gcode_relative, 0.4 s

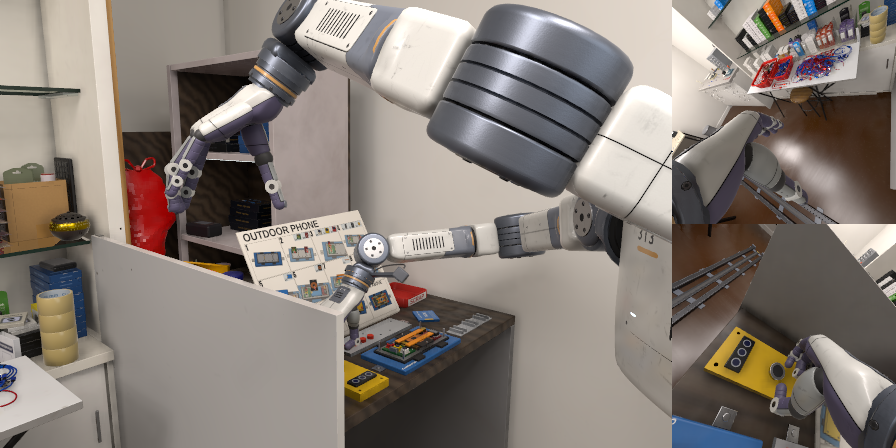R 482 -454 857, 0 0 -100, 76 66 0, 15, tips 17 26 106, 17 68 108, 6 44 74, -10 40 65, -21 39 60. L 619 -93 1225, 0 0 -100, -100 0 0, 96, tips 15 12 123, 21 -106 124, 4 -106 125, -13 -107 122, -28 -104 102. Base. Camera 498 531 1311, -1 -98 -18, -100 1 -1

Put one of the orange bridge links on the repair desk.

T1 G91 G1 X-20.0 Y-14.7 Z5.0 A-0.1 B-0.1 C-9.0 S10.7
T1 M100 (thumb) 0.1 3.8 0.1
T1 M100 (index) 0.8 -6.8 0.2
